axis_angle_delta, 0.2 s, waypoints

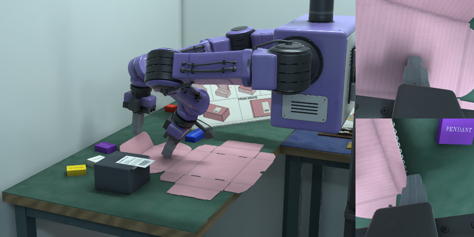R 630 -83 65, 13 0 -99, 99 -2 13, 0. L 505 -45 20, 48 -12 -87, -1 -99 14, 0. Base. Camera -235 1535 632, 39 -88 -28, -91 -40 -1

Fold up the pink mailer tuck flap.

right position: -2.4 0.0 -0.3; rotation: -0.02 0.99 0.14 3.6
left position: 0.0 0.0 -1.1; rotation: 0.19 0.96 -0.21 0.7
base: 0.0 0.0 0.0
